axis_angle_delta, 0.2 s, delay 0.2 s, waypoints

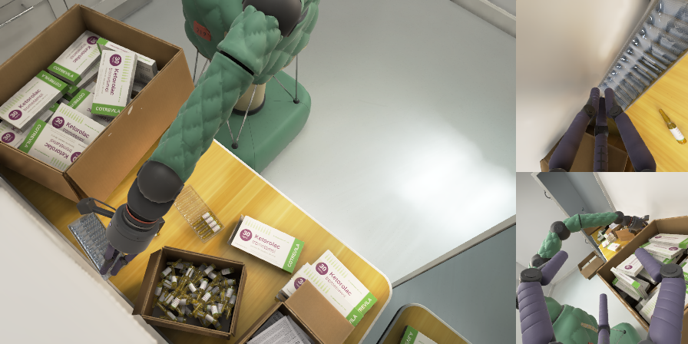R 466 -99 317, 24 97 -7, 97 -24 -3, 102. L 827 330 55, 63 -8 -77, -53 -77 -35, 10. Camera 830 632 884, -39 -24 -89, -64 76 8

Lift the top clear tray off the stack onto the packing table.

right position: 0.0 0.0 -0.1; rotation: -0.25 -0.94 -0.24 0.1; gripper: 10.2
left position: 0.0 0.0 0.4; rotation: 0.07 0.36 0.93 0.5; gripper: 1.1
